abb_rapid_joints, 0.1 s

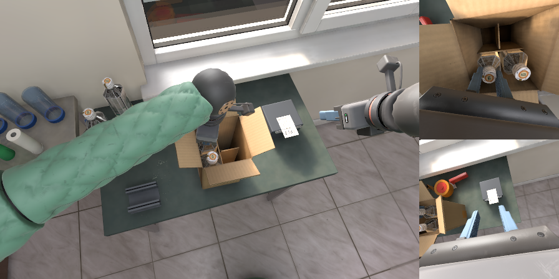R joints 83 55 -80 130 -120 87 -106, 696 -195 330, 50 0 -87, -1 -100 0, 44. L joints 88 37 -94 105 84 -85 -45, 763 96 223, 4 2 -100, -92 39 -3, 28. Torso joints 705. Base. Camera 506 178 805, 38 -13 -91, -27 -96 3
T_ROB_R: MoveAbsJ [82.8,54.6,-80.2,129.6,-120.1,87.3,-105.8], vmax, fine, tool0;
T_ROB_R: g_MoveTo 43.6;
T_ROB_L: MoveAbsJ [87.6,37.2,-94.1,105.0,83.9,-85.1,-44.6], vmax, fine, tool0;
T_ROB_L: g_MoveTo 28.2;
Set_torso [705.0];
Set_base [0.0,0.0,0.0];

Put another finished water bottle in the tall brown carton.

T_ROB_L: MoveAbsJ [87.7,37.2,-94.1,104.9,84.1,-85.2,-44.7], vmax, fine, tool0;
T_ROB_L: g_MoveTo 38.2;
